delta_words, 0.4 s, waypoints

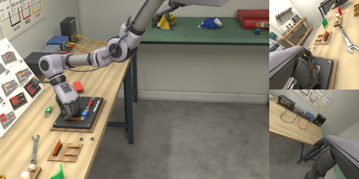R 149 521 1805, 0 100 0, -86 0 50, 96, tips 15 -12 123, 26 105 124, 5 106 125, -16 106 122, -40 102 103. L -290 670 1078, 0 100 1, -67 0 74, 5, tips 16 -32 109, 22 -61 110, 5 -44 74, -11 -40 66, -27 -38 59. Base. Camera 704, -1 46 89, 100 3 0

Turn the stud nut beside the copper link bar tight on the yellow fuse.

R right 0 L down 1 cw 3 close 2t499500499i500505500m500500500r500500499l500500500 B500500500
